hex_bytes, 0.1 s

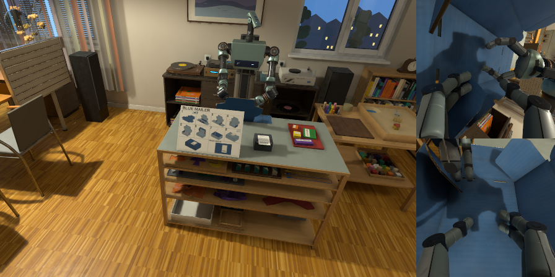R 297 932 1850, 65 75 -15, -9 -12 -99, 44, tips 0 -31 146, 12 30 147, -12 30 147. L 372 884 1882, -79 62 -1, -62 -79 0, 50, tips 0 34 146, 12 -33 147, -12 -33 146. Base. Camera 1754, 2 54 84, 100 -3 0

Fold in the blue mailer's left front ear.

800800800800800800A7880080080080080080080080080081C7FA7EF8008008009B4800800800800800800800800800800800800
